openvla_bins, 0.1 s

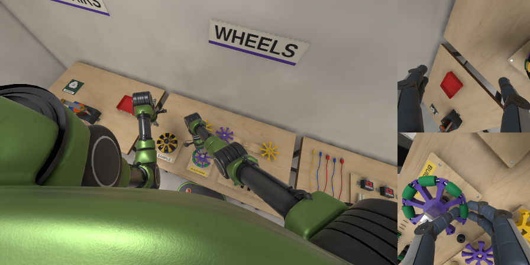R 2 100 983, 2 46 89, -40 -81 43, 12, tips 0 -15 145, 12 14 146, -12 14 147. L -263 -117 944, -8 -17 98, 12 98 18, 126, tips 0 75 145, 12 -74 147, -12 -74 147. Base. Camera 1033, 0 -40 -92

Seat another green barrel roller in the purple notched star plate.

128 128 128 128 128 128 26 128 128 128 128 130 128 128 130 128 128 128 128 128 128 128 255 128 128 128 128 128 128 128 128 128 128 128 128
